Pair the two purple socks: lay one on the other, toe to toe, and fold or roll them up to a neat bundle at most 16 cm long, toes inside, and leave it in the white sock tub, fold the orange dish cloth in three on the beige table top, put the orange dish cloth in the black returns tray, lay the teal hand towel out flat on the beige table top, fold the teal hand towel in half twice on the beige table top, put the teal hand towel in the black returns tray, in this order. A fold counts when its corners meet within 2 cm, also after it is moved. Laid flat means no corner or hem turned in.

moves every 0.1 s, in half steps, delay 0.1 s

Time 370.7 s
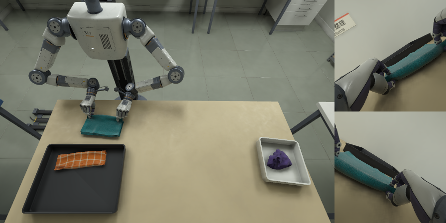C557 R377736400500577436486436424000t515540622i516561625m507545563r490543556l478542551e300695450 L424736394477576440514564575000t516462623i516439625m506455563r490457556l478458551e517684446

Rt501506498i501488496
Rt501501500i501493498
Rt501500501i501495499
hold
Rr499500500
Rt500504499i500494498
R501498496m500500501 L499498498
R499482484502500499500r500500501 L497482486
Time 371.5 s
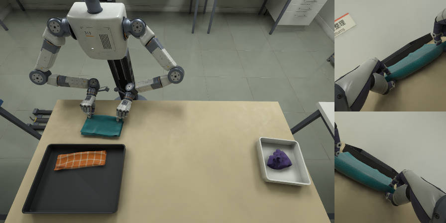C557 R377736400500576435486436425001t515537623i516561625m507545563r490543556l478542551e300695450 L424736394477576440514564575000t516462623i516439625m506455563r490457556l478458551e517684446

R495462472 L496462470502500499500e504478480
R493448462504500499500 L492448460504500499500e503472473
R492442458e484468474 L492440458e503468473
R492436460502500499500e486466473 L493438462503500501500e504468475
R494432464502500499500e487468475 L494432464503500501500
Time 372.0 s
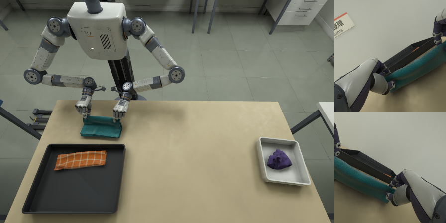C557 R376723391501578437485438423001t515537623i515561625m507544564r490543557l478542551e296688445 L423723385477578441514562577000t516462623i516439625m506455563r490457556l478458551e517677440

R494422470e488468477 L495422468502500499500
R494408470e489464474 L494408470
R495402474e493462473 L495402474
R495400474e495462472 L495400474
R497412478e497464473 L497412478
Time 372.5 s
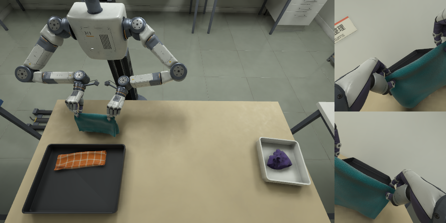C557 R374699383501578438485438423001t515537623i516561625m507544564r490543557l478542551e294679438 L421700377477578442514562578000t516462623i516439625m506455563r490457556l478458551e519666434

R498430482 L496428482
R499458490 L499458490
L499486496
hold
hold
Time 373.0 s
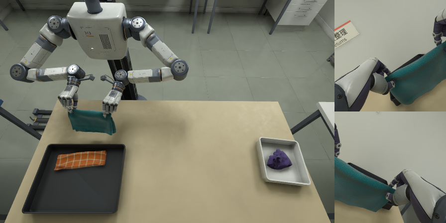C557 R374690381501578438485438423001t515537623i516561625m507544564r490543557l478542551e294675435 L421690375477578442514561578000t516462623i516439625m506455563r490457556l478458551e519661432

hold
hold
hold
hold
hold
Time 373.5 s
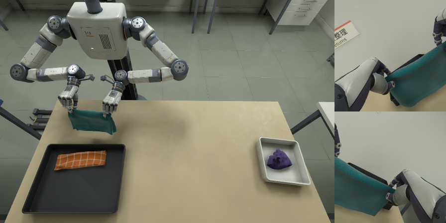C557 R374690381501578438485438423001t515537623i516561625m507544564r490543557l478542551e294675435 L421690375477578442514562577000t516462623i516439625m506455563r490457556l478458551e519662432

hold
hold
hold
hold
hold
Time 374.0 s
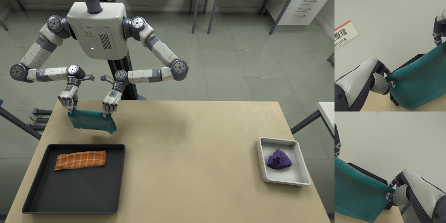C557 R374690381501578438485438423001t515537623i516561625m507544564r490543557l478542551e294675435 L421690375477578442514562577000t516462623i516439625m506455563r490457556l478458551e519662432

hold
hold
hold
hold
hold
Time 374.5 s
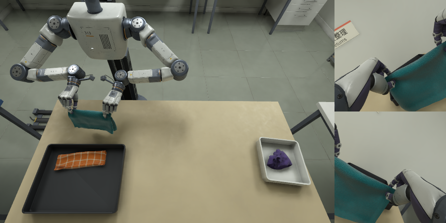C557 R374690381501578438485438423001t515537623i516561625m507544564r490543557l478542551e294675435 L421690375477578442514562577000t516462623i516439625m506455563r490457556l478458551e519662432

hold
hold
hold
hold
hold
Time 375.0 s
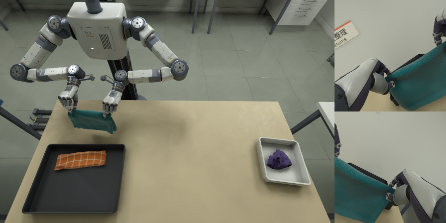C557 R374690381501578438485438423001t515537623i516561625m507544564r490543557l478542551e294675435 L421690375477578442514562577000t516462623i516439625m506455563r490457556l478458551e519662432

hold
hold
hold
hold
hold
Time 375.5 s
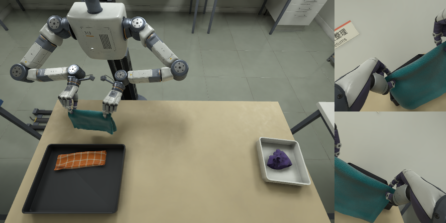C557 R374690381501578438485438423001t515537623i516561625m507544564r490543557l478542551e294675435 L421690375477578442514562577000t516462623i516439625m506455563r490457556l478458551e519662432

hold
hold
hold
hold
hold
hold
